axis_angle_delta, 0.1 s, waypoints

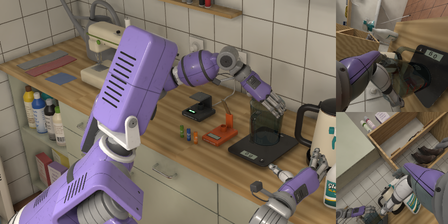R 555 -63 288, 1 100 -6, 95 1 30, 96, tips 15 -12 123, 21 106 124, 4 106 125, -13 107 122. L 564 438 168, 43 34 -83, -54 84 7, 96, tips 15 19 119, 21 -111 121, 4 -110 122, -12 -107 122. Camera 288 -1173 1060, -3 87 -48, 100 1 -6

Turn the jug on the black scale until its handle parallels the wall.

right position: 0.0 0.0 0.0
left position: -0.2 -0.3 0.1; rotation: 0.00 0.00 1.00 13.1; thumb: -0.2 -0.4 0.1; index: 0.0 0.5 0.2; middle: 0.0 0.1 0.0; ring: 0.0 0.4 0.1
